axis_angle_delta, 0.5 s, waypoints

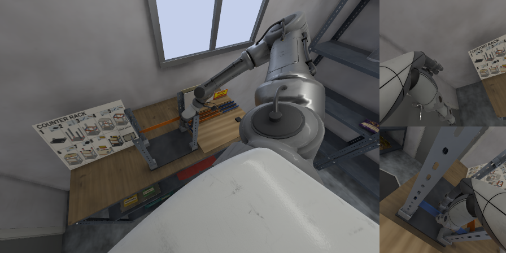R 448 -354 979, -1 -2 -100, 19 98 -2, 0, tips 17 41 134, 25 56 135, 7 56 134, -12 55 130. L 537 441 1434, 0 0 -100, -100 0 0, 104, tips 9 10 133, 25 -112 135, 7 -113 135, -11 -113 131. Base. Head -42 53. Camera 110 -49 1591, 44 -40 -80, -67 -74 0

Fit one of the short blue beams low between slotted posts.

right position: 0.0 -0.2 0.0; thumb: -0.4 1.3 -0.4; index: -0.2 -0.7 -0.3; middle: 0.0 -0.3 -0.2; ring: 0.0 -0.3 -0.1
left position: 0.0 0.0 0.0
base: 0.0 0.0 0.0
